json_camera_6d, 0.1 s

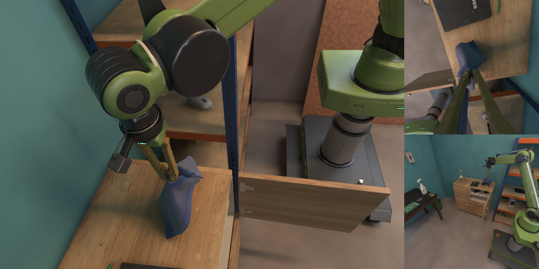R -74 84 529, 14 60 79, -97 -7 22, 3. Camera 1442, -13 -63 -76
{"arm": {"position": [-0.074, 0.084, 0.529], "rotation": [-0.185, 0.796, -0.576, -0.973, -0.067, 0.221], "gripper": 0.003}}

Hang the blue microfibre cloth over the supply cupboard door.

{"arm": {"position": [-0.057, 0.072, 0.510], "rotation": [-0.048, 0.796, -0.604, -0.989, 0.048, 0.142], "gripper": 0.000}}
